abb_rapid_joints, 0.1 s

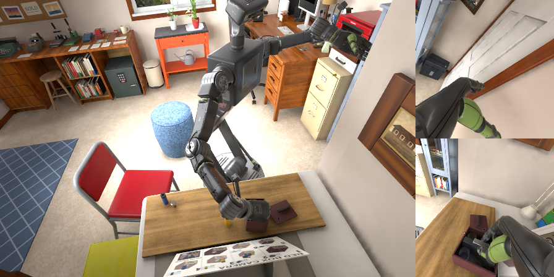R joints 22 54 3 61 89 -91 -50, 429 -486 119, -20 30 -93, 82 57 1, 1, tips 15 35 125, 16 56 126, 7 45 63, -10 42 56, -22 42 50. L joints 98 46 -65 122 -136 86 -20, 538 124 553, 73 -65 -20, -60 -75 26, 96, tips 15 12 123, 21 -106 124, 4 -106 125, -13 -107 122, -28 -104 102. Torso joints 464. Base. Camera 578 -901 939, -48 53 -69, 79 61 -8
T_ROB_R: MoveAbsJ [22.1,54.1,2.9,60.7,89.0,-90.7,-50.2], vmax, fine, tool0;
T_ROB_R: g_MoveTo 0.8;
T_ROB_R: Set_thumb [15.5,34.7,124.7];
T_ROB_R: Set_index [16.0,56.0,125.8];
T_ROB_R: Set_middle [6.5,45.0,63.0];
T_ROB_R: Set_ring [-10.1,42.3,55.8];
T_ROB_R: Set_little [-22.0,41.7,50.5];
T_ROB_L: MoveAbsJ [97.7,46.1,-64.6,122.2,-135.9,86.2,-20.0], vmax, fine, tool0;
T_ROB_L: g_MoveTo 96.0;
T_ROB_L: Set_thumb [15.0,12.0,123.1];
T_ROB_L: Set_index [21.1,-105.6,124.2];
T_ROB_L: Set_middle [4.0,-106.2,125.3];
T_ROB_L: Set_ring [-12.6,-106.9,121.5];
T_ROB_L: Set_little [-28.2,-104.4,102.2];
Set_torso [463.6];
Set_base [0.0,0.0,0.0];

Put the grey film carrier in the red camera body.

T_ROB_R: MoveAbsJ [22.1,53.1,2.5,59.0,88.3,-89.6,-52.1], vmax, fine, tool0;
T_ROB_R: g_MoveTo 0.0;
T_ROB_R: Set_thumb [18.3,53.5,118.3];
T_ROB_R: Set_index [18.9,38.9,118.8];
T_ROB_R: Set_middle [6.5,45.0,62.9];
T_ROB_R: Set_ring [-10.6,41.9,56.4];
T_ROB_R: Set_little [-21.6,41.7,50.4];
Set_base [-0.3,-0.1,0.0];
